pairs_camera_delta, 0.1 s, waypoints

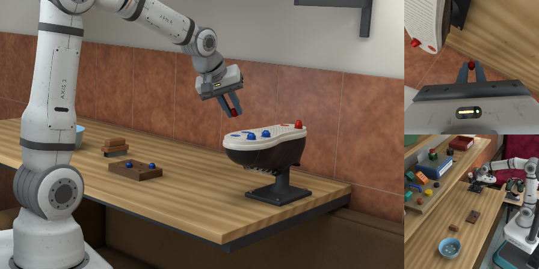R 82 -61 1615, 40 72 57, -91 28 30, 16. Base. Camera 478, 4 -98 -21

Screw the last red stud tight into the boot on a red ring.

position x=+31 y=-3 z=-9 rotation rx=-7.0 ry=-8.9 rz=-7.5 grip=-16 | base forward=+1 left=+0 turn_left=+0.0
